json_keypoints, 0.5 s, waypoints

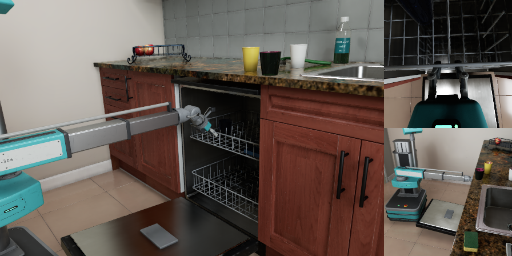R 229 1061 573, 11 69 -71, 99 -16 0, 26. Camera 1173 -156 1062, -64 71 -28, 75 66 -4
{"arm": {"points": [215.7, 977.9, 658.3, 206.3, 1064.7, 572.8, 251.9, 1057.2, 572.7]}}

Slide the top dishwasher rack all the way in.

{"arm": {"points": [208.2, 930.7, 658.6, 179.4, 1021.0, 573.4, 263.7, 1007.4, 573.3]}}
